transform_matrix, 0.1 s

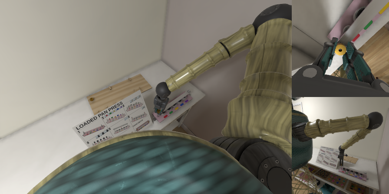R 482 -260 107, 1 1 -100, -77 -64 -1, 25. Base. Head -20 54. Camera 119 -26 855, 55 -20 -81, -34 -94 0
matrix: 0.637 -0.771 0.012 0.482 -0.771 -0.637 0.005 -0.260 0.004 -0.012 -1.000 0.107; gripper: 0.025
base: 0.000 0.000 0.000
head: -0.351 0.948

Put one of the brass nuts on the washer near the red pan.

matrix: 0.637 -0.771 0.011 0.481 -0.771 -0.637 0.005 -0.260 0.003 -0.012 -1.000 0.104; gripper: 0.016
head: -0.353 0.947
